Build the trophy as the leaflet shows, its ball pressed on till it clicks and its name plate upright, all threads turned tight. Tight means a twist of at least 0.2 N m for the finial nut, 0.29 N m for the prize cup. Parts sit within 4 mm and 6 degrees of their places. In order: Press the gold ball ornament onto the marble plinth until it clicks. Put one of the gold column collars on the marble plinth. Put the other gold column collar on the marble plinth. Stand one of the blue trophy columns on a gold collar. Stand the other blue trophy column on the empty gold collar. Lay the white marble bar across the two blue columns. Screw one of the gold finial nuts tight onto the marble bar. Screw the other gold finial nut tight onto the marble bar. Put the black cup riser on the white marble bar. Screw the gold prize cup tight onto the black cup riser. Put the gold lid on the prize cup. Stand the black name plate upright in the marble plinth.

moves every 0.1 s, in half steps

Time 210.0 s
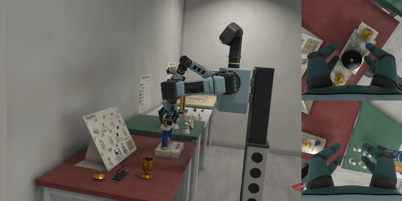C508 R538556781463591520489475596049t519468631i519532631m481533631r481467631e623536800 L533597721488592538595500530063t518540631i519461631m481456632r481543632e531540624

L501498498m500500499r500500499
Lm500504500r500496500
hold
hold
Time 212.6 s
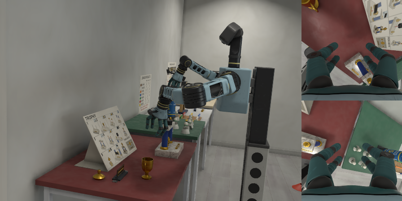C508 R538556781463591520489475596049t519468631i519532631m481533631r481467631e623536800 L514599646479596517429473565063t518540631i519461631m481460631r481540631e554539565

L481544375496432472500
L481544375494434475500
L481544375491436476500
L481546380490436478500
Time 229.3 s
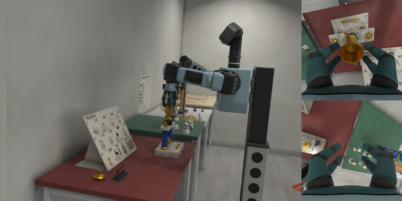C508 R538556781463591520489475596049t519468631i519532631m481533631r481467631e623536800 L534573717500600500460500408056t519536631i519463631m481464631r481536631e534520640

hold
L501500498
hold
Lt500495500i500505500m500505500r500495500
hold
Lt500495500i500505500m500505500r500495500
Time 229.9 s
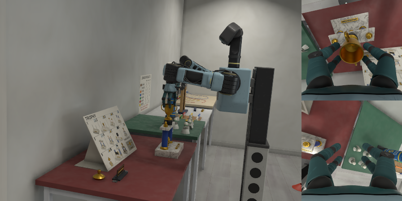C508 R539556781463591520489475596049t519468631i519532631m481533631r481467631e623536800 L534573717500600500460500408050t519533631i519466631m481467631r481533631e534520640

Lt500495500i500505500m500505500r500495500
Lt500495500i500505500m500505500r500495500
Li500505500m500505500r500495500
Lt500495499i500510498m500509498r500491498
Lt500486497i500522494m500522494r500479494
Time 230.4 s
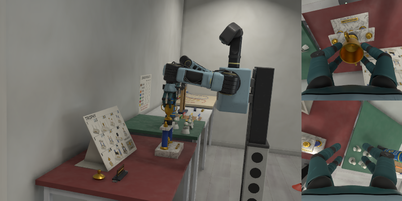C508 R539556781463591520489475596049t519468631i519532631m481533631r481467631e623536800 L534573717500600500460500408041t519529631i519471631m481471631r481528631e534520640

L502498497500508500500t500481494i500530489m500530489r500471489
L502498497500548500500t500483495i500527491m500526491r500474491
L502498497500594500500t500486496i500523493m500522493r500477493
L502498497500628500500t499488497i500520494m500520494r500480494
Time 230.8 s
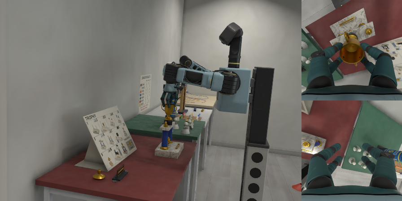C508 R538556781463591520489475596049t519468631i519532631m481533631r481467631e623536800 L534573717500600500432500427039t519527630i519472631m481473631r481527631e534521640

L502498497500642500500t499489497i500518495m500518495r500482495
L502498497500646500500t499490497i500517495m500516495r500484495
L502498497500648500500t500491498i500516496m500516496r500484496
L502498497502646501500r500485496
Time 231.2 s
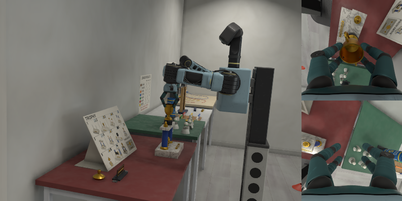C508 R539556781463591520489475596049t519468631i519532631m481533631r481467631e623536800 L534573717501600500400501505039t519528630i519472631m481472631r481527631e534522640

L502498497502646501500t500490498r500484496
L500498496502646501500i500517495m500517495
L500498496500646500500
L500498496500646500500
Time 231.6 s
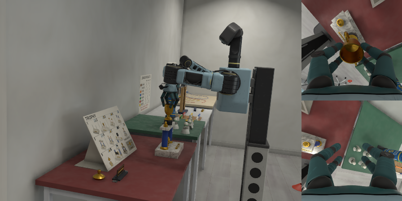C508 R539556781463591520489475596049t519468631i519532631m481533631r481467631e623536800 L534574717500600500440500580039t519528630i519472631m481473631r481528631e534522640

L500498496500646500500
L500498496502646501500
L500498496502648501500
L499498497502648501500
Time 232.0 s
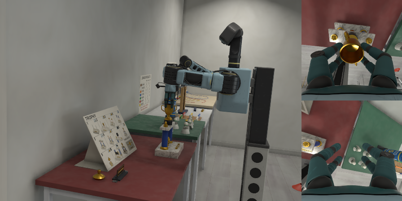C508 R539556781463591520489475596049t519468631i519532631m481533631r481467631e623536800 L534574717500600500524500597039t519528630i519472631m481473631r481528631e533523640

L499498497500646500500
L501498498500646500500
L501498498500646500500
L501498498502646501500
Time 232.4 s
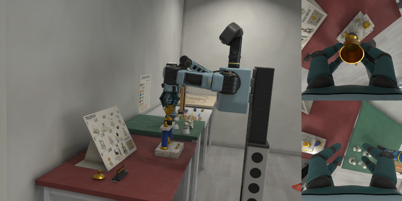C508 R538556781463591520489475596049t519468631i519532631m481533631r481467631e623536800 L534574717500600500590500543039t519528630i519472631m481473631r481528631e534524640

L501498498502646501500
L501498498500646500500
L501498498500646500500
L501498498500646500500
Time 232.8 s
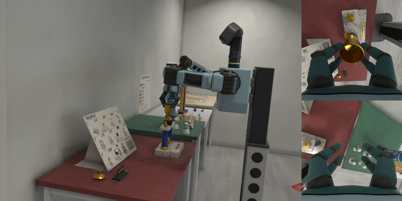C508 R539556781463591520489475596049t519468631i519532631m481533631r481467631e623536800 L534574717500600500591500458039t519528630i519472631m481473631r481528631e534524641

L502498497500646500500
L502498497500648500500r500483495
L502498497500640500500
L502498497500598500500
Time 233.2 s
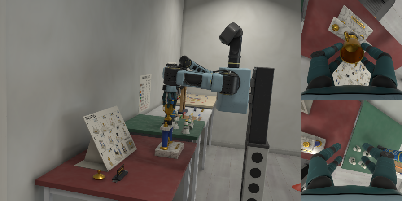C508 R538557781463591520489475596049t519468631i519532631m481533631r481467631e623536800 L534574717500600500528500404039t519528630i519472631m481473631r481528631e534524640

L502498497500550500500
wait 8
Lt500495499i500509498m500508498r500491498
Lt500501500i500501500m500501500r500501500
Lt500502500i500498500m500498500r500502500
Lt500504500i500496500m500496500r500504500
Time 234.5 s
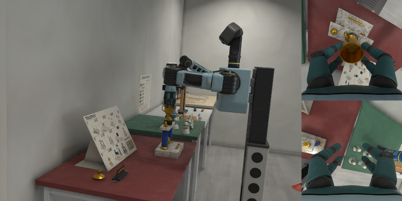C508 R539556781463591520489475596049t519468631i519532631m481533631r481467631e623536800 L534574717500600500516500401043t519530630i519470631m481471631r481530631e534524641

Lt500507500i500493500m500493500r500507500
L502498497t500507500i500493500m500492500r500507500
L502498497t499504500i500495500m500495500r500505500
Li500498500r500502500
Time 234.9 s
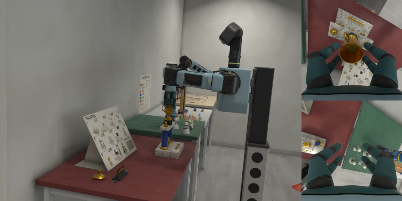C508 R539556781463591520489475596049t519468631i519532631m481533631r481467631e623536800 L534573717500600500516500401056t519536630i519464631m481464631r481536631e534524641

L502490497
L502476497
L502466497500492500500
L502468497500478500500
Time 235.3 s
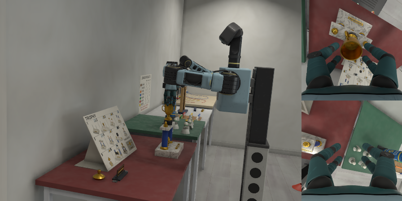C508 R539556781463591520489475596049t519468631i519532631m481533631r481467631e623536800 L534570717500600500518500402056t518536630i519464631m481464631r481536631e534523641

L501478498500454500500
L501488498502428501500
L501494498502402501500
L502498497500382500500
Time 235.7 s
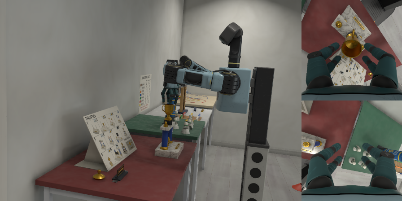C508 R539556781463591520489475596049t519468631i519532631m481533631r481467631e623536800 L534568717500600500559500420056t518536630i519464631m481464631r481536631e534521641

L502500497500368500500
L502500497500362500500
L502498497500360500500
L502498497502360501500
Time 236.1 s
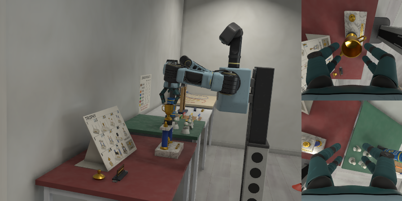C508 R539556781463591520489475596049t519468631i519532631m481533631r481467631e623536800 L534568717500600500599500489056t518536630i519464631m481464631r481536631e534521641

L502498497502360501500
L502500497500360500500
L502500497500360500500
L501498498500360500500
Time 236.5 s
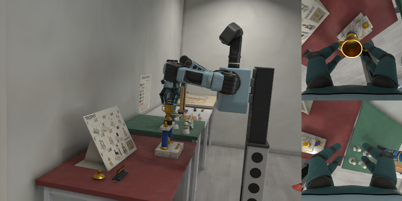C508 R539556781463591520489475596049t519468631i519532631m481533631r481467631e623536800 L534568717500600500574500567056t518536630i519464631m481464631r481536631e534520640

L501498498500360500500
L502498497500360500500
L502500497500360500500
L502500497500360500500
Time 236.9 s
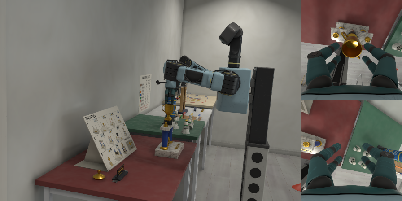C508 R539556781463591520489475596049t519468631i519532631m481533631r481467631e623536800 L534568717500600500500500600056t518536630i519464631m481464631r481536631e534518640

L502498497500360500500
L502498497500360500500
L501498498500360500500
L501498498500362500500
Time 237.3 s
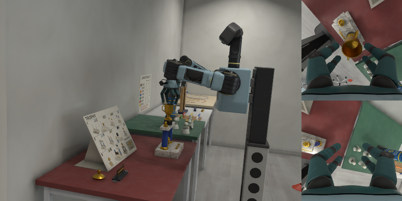C508 R539556781463591520489475596049t519468631i519532631m481533631r481467631e623536800 L534568717500600500425500566056t518536630i519464631m481464631r481536631e534517640

L501500498500362500500
L502500497500360500500
L502498497500366500500
L502498497500378500500
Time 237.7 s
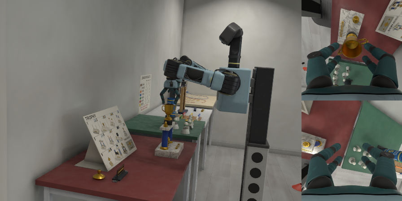C508 R539556781463591520489475596049t519468631i519532631m481533631r481467631e623536800 L534568717500600500400500491056t518536630i519464631m481464631r481536631e534515640

L502500497500398500500
L502502497500422500500
L502508497500450500500
L501520498500474500500
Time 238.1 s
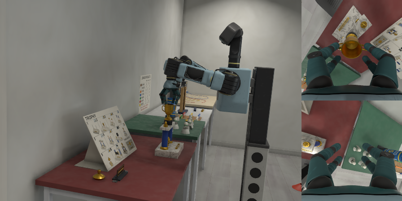C508 R539556781463591520489475596049t519468631i519532631m481533631r481467631e623536800 L534569717500600500414500449056t518536630i519464631m481464631r481536631e535514640

L501528498
L502528497
L502520497
hold
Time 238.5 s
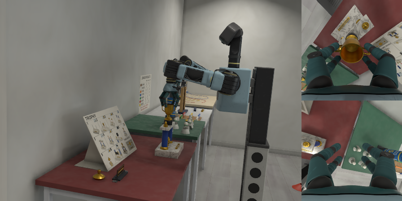C508 R538556781463591520489475596049t519468631i519532631m481533631r481467631e623536800 L534573717500600500415500447056t518536630i519464631m481464631r481536631e534516640

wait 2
Lt500495500i500505500m500505500r500495500
hold
Li500505500
Lt500495500i500505500m500505500r500495500
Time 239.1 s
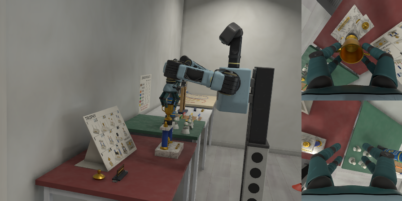C508 R539556781463591520489475596049t519468631i519532631m481533631r481467631e623536800 L534573717500600500415500447046t518531631i519469631m481468631r481531631e534516640

Li500505500m500505500r500495500
Lt500496500i500505500
Lt500496500i500508499m500508499r500492499
Lt500486496i500523493m500523493r500477493
L502500497500508500500t500477492i500536485m500536485r500464485
L502500497500548500500t500479493i500534487m500533487r500466487
L502498497500592500500t500483494i500529489m500529489r500471489
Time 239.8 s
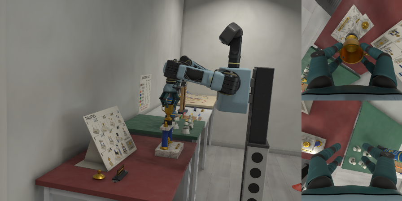C508 R538556781463591520489475596049t519468631i519532631m481533631r481467631e623536800 L534574717500600500411500454038t519526630i519472631m481472630r481528631e534517640

L502498497500626500500t500485496i500526491m500526491r500474491
L502498497500638500500t500487497i500524493m500523493r500476493
L502498497500640500500t500488497i500523493m500522493r500477493
L502498497500642500500i500522493m500521494r500478493
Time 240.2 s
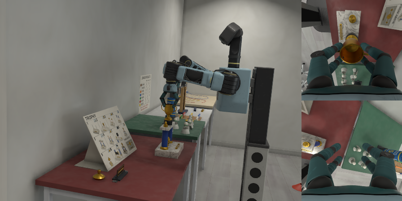C508 R538556781463591520489475596049t519468631i519532631m481533631r481467631e623536800 L534574717500600500404500530039t519527630i519472631m481472630r481528631e534518640

L502500497500642500500t499489497i500521494m500520494r500479494
L502500497500642500500
L502500497500642500500i500520494
L502500497500642500500i500521494
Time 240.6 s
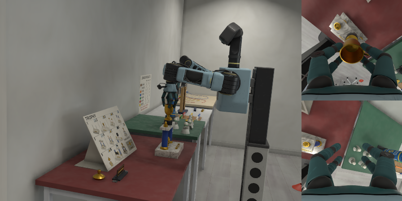C508 R538556781463591520489475596049t519468631i519532631m481533631r481467631e623536800 L534574717500600500459500591039t519527630i519472631m481472630r481528631e534520640

L502500497500642500500
L502500497500642500500t500487497i500522493m500521494r500478493
L503500495500642500500
L503500495500642500500
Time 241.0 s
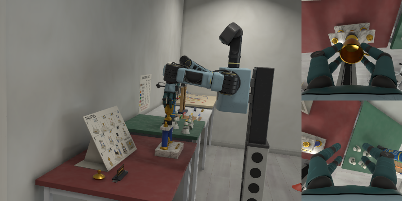C508 R539556781463591520489475596049t519468631i519532631m481533631r481467631e623536800 L534574717500600500542500591039t519527630i519472631m481472630r481528631e534521640

L503500495500642500500
L503500495500642500500
L503500495500642500500
L502500497500642500500
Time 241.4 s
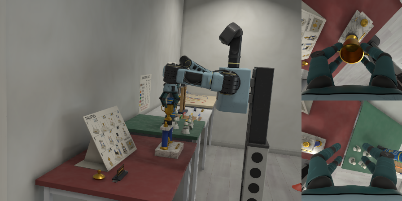C508 R538557781463591520489475596049t519468631i519532631m481533631r481467631e623536800 L534574717500600500596500528039t519527630i519472631m481472630r481528631e534522640

L502500497500642500500
L500500496500642500500
L500500496500642500500t500488498i500521494m500520495
L500500496500640500500
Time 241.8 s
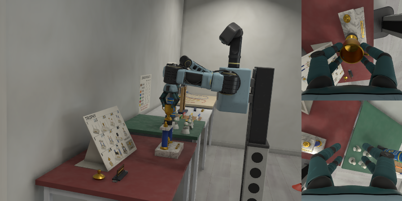C508 R539556781463591520489475596049t519468631i519532631m481533631r481467631e623536800 L534574717500600500584500446039t519527630i519472631m481472630r481528631e534523640

L500500496500640500500
L500500496500634500500t499489497i501520494r501480494
L500500496500596500500m501519495r501481495
Lt499490498i501519495m501518495r501481495
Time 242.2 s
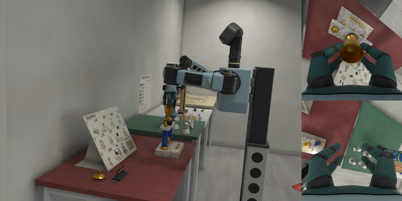C508 R539556781463591520489475596049t519468631i519532631m481533631r481467631e623536800 L534574717500600500523500403039t519527630i519472631m481472631r481528631e533523640

Li501518495m501518495r501482495
Lt500491498i501518495m501518495r501482495
Li501518495m501518495r501482495
Lt500493498i501514497m501513497r501486497
Lt500498499i500505499m500504499r500495499
Lt500501500i500499500m500499500r500501500
Lt500503500i500497500m500497500r500503500
Lt500505500i500495500m500495500r500505500
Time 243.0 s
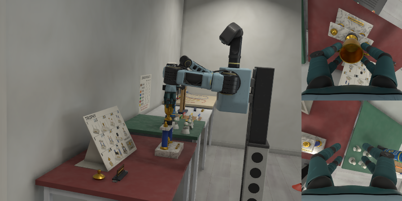C508 R539556781463591520489475596049t519468631i519532631m481533631r481467631e623536800 L534574717500600500516500401043t519529630i519469631m481469631r481530631e533523640

Lt500508500i500493500m500493500r500508500
Lt500507501i500494500r500506500
Lt500504501i500497500m500497500r500503500
L504496498
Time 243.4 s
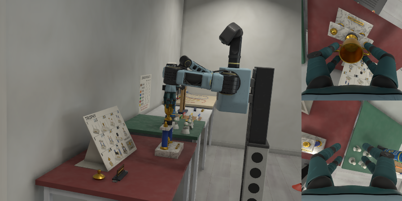C508 R538556781463591520489475596049t519468631i519532631m481533631r481467631e623536800 L534574717500600500516500401057t519537631i519463631m481463631r481536631e533523640

L504482498
L502470497500498500500
L501466498500486500500
L501472498500466500500
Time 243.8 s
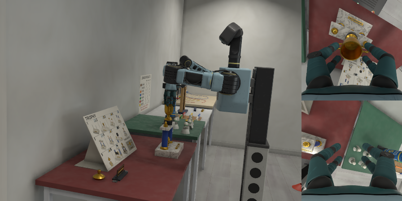C508 R539556781463591520489475596049t519468631i519532631m481533631r481467631e623536800 L534570717500600500518500402057t519536631i519463631m481464631r481536631e534522640

L501482498500440500500
L502492497500414500500
L502498497500390500500
L502500497502374501500
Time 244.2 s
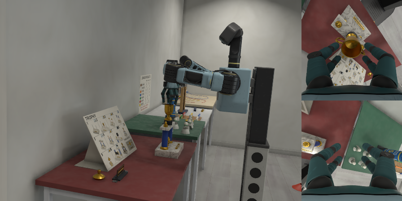C508 R539556781463591520489475596049t519468631i519532631m481533631r481467631e623536800 L534568717500600500560500420057t519536631i519463631m481464631r481536631e534520641

L502498497502364501500
L502498497500360500500
L502498497500360500500
L501498498500360500500
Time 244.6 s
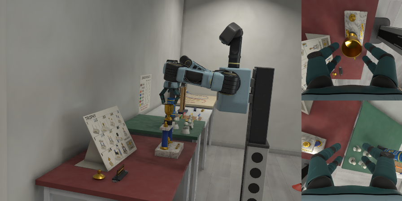C508 R539556781463591520489475596049t519468631i519532631m481533631r481467631e623536800 L534568717500600500599500490057t519536631i519463631m481463631r481536631e534519640

L501500498502360501500
L502500497502358501500
L502500497500358500500
L502498497500358500500
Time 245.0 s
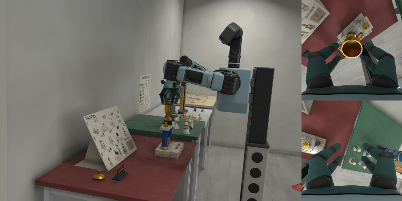C508 R539556781463591520489475596049t519468631i519532631m481533631r481467631e623536800 L534568717500600500574500568057t519536631i519463631m481464631r481536631e534518640

L502498497500360500500
L502498497500360500500
L502498497500358500500
L501498498500358500500
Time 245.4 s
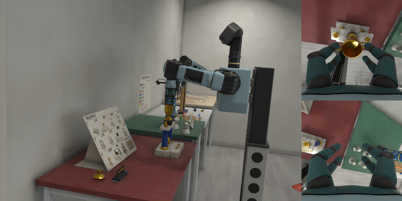C508 R539556781463591520489475596049t519468631i519532631m481533631r481467631e623536800 L534568717500600500498500600057t519536631i519463631m481463631r481536631e534517640

L501500498500358500500
L502500497500360500500
L502500497500360500500
L502498497500360500500
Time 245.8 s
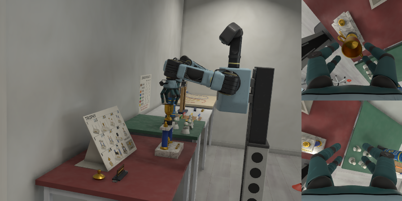C508 R539556781463591520489475596049t519468631i519532631m481533631r481467631e623536800 L534568717500600500424500565057t519536631i519463631m481464631r481536631e535515640

L502498497500358500500
L502498497500360500500
L501498498500372500500
L501498498500386500500
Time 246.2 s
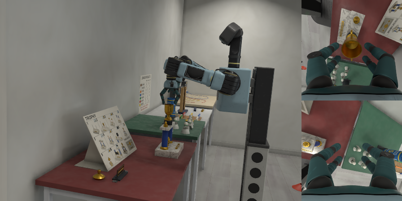C508 R539556781463591520489475596049t519468631i519532631m481533631r481467631e623536800 L534568717500600500401500487057t519536631i519463631m481464631r481536631e535513640

L501500498500410500500
L502504497500436500500
L502516497500464500500
L502526497500484500500
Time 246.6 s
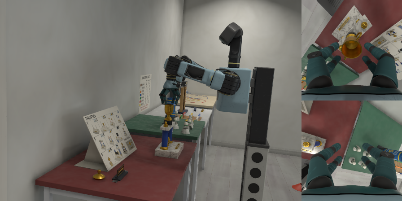C508 R539556781463591520489475596049t519468631i519532631m481533631r481467631e623536800 L534569717500600500416500446057t519536631i519463631m481463631r481536631e535512640

L502528497
L502524497
L502516497
hold
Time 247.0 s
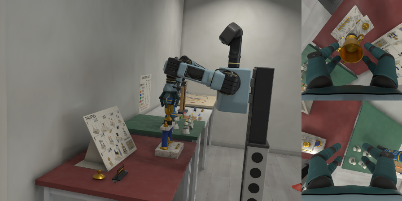C508 R538556781463591520489475596049t519468631i519532631m481533631r481467631e623536800 L534573717500600500417500444057t519536631i519463631m481464631r481536631e535514640

hold
hold
Lt500495500i500506500m500505500r500495500
Li500510500
Lt500495500i500505500
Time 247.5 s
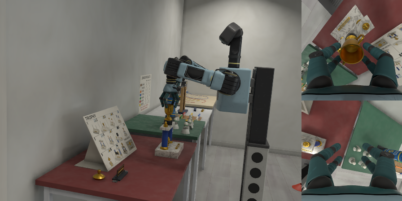C508 R539556781463591520489475596049t519468631i519532631m481533631r481467631e623536800 L534574717500600500417500444047t519532631i519469631m481467631r481533631e535514640

Lt500495500i500505500m500505500r500495500
Lt500495500i500501500m500505500r500495500
Li500501500m500505500r500500501
Lt500495499i500509499m500508499r500492499
Lt500486496i500523493m500522494r500478494
L501498498500506500500t500478493i500535487m500534488r500466487
L501498498500546500500t500481494i500530489m500530489r500469489
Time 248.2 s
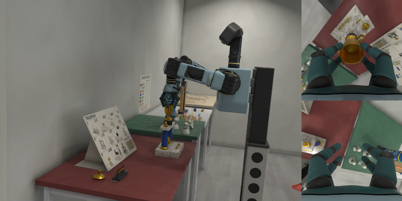C508 R539556781463591520489475596049t519468631i519532631m481533631r481467631e623536800 L534574717500600500417500445038t519527631i519472631m481471631r481529631e535514640

L501498498500592500500t499485495i500526491m500526491r500474491
L502498497500626500500t499487496i500522493m500522493r500477493
L502498497500640500500t499489497i500520494m500519494r500480494
L502498497500642500500t499490498i500518495m500518495r500481495
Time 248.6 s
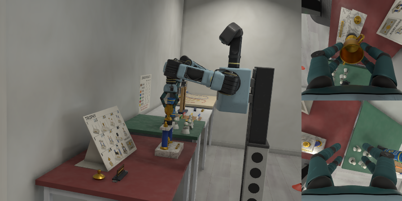C508 R538556781463591520489475596049t519468631i519532631m481533631r481467631e623536800 L534574717500600500400500505038t519527630i519473631m481471631r481529631e534516640

L502498497500642500500r500482495
L502498497500642500500m500517495
L502498497500642500500i500517495
L502498497500642500500
